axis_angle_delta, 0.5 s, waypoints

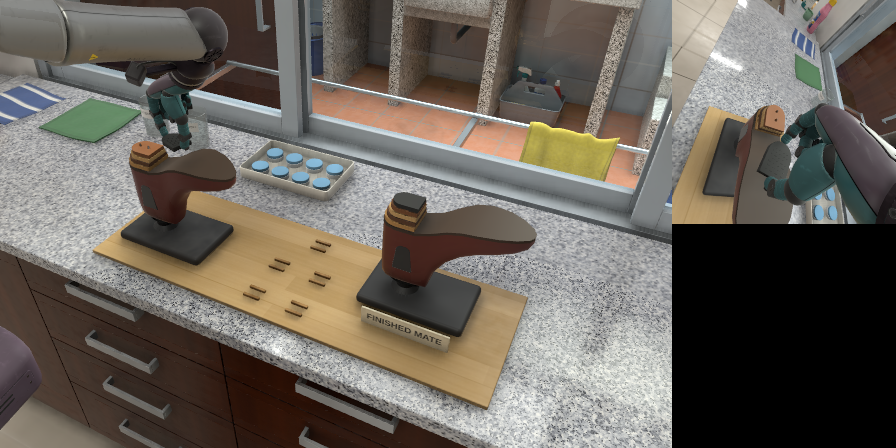R 544 -95 268, 0 0 -100, 43 90 0, 31, tips 15 14 124, 15 76 125, 6 43 72, -10 40 64, -21 39 58. Base. Camera -237 -674 785, 75 26 -61, 33 -94 0

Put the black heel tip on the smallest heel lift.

position: 5.0 9.2 -1.0; rotation: 0.02 0.00 1.00 17.7; gripper: 2.9; thumb: 0.0 0.1 0.0; index: 0.0 -0.1 0.0; middle: 0.0 0.0 0.0; ring: 0.0 0.0 0.0; little: 0.0 0.0 0.0
base: 0.0 0.0 0.0
